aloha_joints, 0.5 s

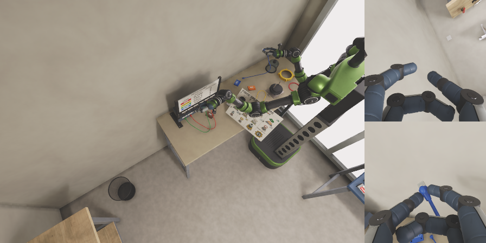R joints -14 13 130 44 -68 86, 621 -10 1231, 92 24 -30, 19 -96 -21, 0, tips 0 -11 146, 12 12 147, -12 -22 98. L joints 51 48 87 -61 -55 -87, 481 900 1362, 41 87 -27, -70 49 52, 0, tips 0 12 145, 12 -21 147, -12 22 97. Torso joints 648. Base. Camera -38 1344 2552, 38 -24 -89, -60 -80 -5
[0.899, 0.843, 1.523, -1.069, -0.963, -1.513, 0.00, 0.000, 0.012, 0.145, 0.012, -0.021, 0.147, -0.012, 0.022, 0.097, -0.244, 0.227, 2.273, 0.764, -1.180, 1.501, 0.00, 0.000, -0.011, 0.146, 0.012, 0.012, 0.147, -0.012, -0.022, 0.098, 0.648, 0.000, 0.000, 0.000]

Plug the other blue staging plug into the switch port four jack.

[0.899, 0.843, 1.524, -1.068, -0.963, -1.513, 0.00, 0.000, 0.012, 0.145, 0.012, -0.021, 0.146, -0.012, 0.022, 0.097, -0.286, 0.410, 2.377, 0.611, -1.181, 1.625, 0.00, 0.000, -0.001, 0.142, 0.012, -0.005, 0.140, -0.012, -0.022, 0.097, 0.648, 0.000, 0.000, 0.000]
